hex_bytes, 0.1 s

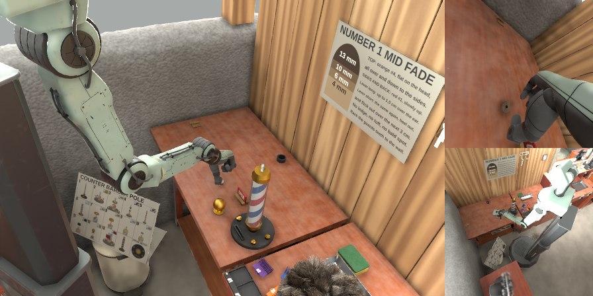R 56 1034 1060, 27 96 -10, 35 0 94, 26, tips 22 25 129, 22 87 130, 8 52 89, -13 49 79. Base. Camera 1836, 3 64 77, 100 -5 0

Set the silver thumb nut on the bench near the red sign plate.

8047F682380490B876C5F800800800800800800800800800800800800800800800
